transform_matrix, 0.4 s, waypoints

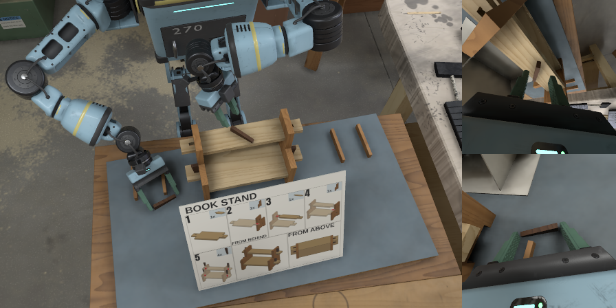R 547 -218 41, 69 29 -67, 39 -92 0, 82. L 433 14 250, 29 29 -91, -70 71 1, 40. Base. Camera 1063 -107 1227, -46 9 -88, 20 98 0
right matrix: 0.614 0.388 0.687 0.547 0.257 -0.921 0.292 -0.218 0.747 -0.003 -0.665 0.041; gripper: 0.082
left matrix: -0.652 -0.699 0.292 0.433 -0.635 0.715 0.293 0.014 -0.414 0.005 -0.910 0.250; gripper: 0.040
base: 0.000 0.000 0.000

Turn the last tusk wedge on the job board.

right matrix: 0.615 0.387 0.687 0.546 0.255 -0.922 0.292 -0.219 0.746 -0.004 -0.666 0.044; gripper: 0.091
left matrix: -0.652 -0.700 0.292 0.433 -0.636 0.715 0.292 0.014 -0.413 0.005 -0.911 0.250
